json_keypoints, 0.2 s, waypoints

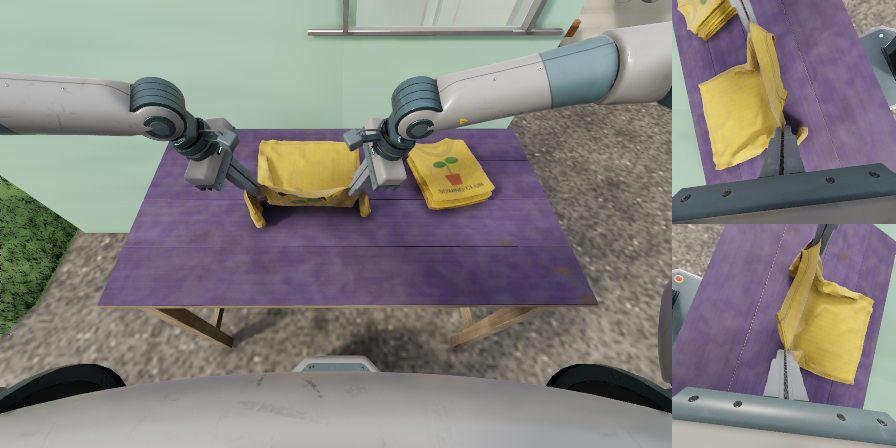R 539 -42 137, 16 30 -94, 96 17 22, 2. L 539 185 137, 17 -31 -94, -96 16 -23, 3. Base. Head 0 58. Camera 125 1 652, 53 0 -85, 0 -100 0
{"right": {"points": [519.5, -79.0, 249.4, 528.3, -44.3, 134.3, 549.9, -40.6, 139.2]}, "left": {"points": [518.7, 222.4, 249.7, 528.4, 187.1, 134.9, 550.0, 183.4, 140.0]}, "base": [0.0, 0.0, 0.000], "head": [0.000, 1.011]}

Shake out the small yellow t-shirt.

{"right": {"points": [512.3, -72.3, 246.0, 523.5, -36.6, 131.6, 542.7, -33.5, 136.2]}, "left": {"points": [512.8, 215.1, 246.2, 524.6, 178.5, 132.1, 543.7, 175.3, 136.8]}, "base": [0.0, -0.1, 0.000]}
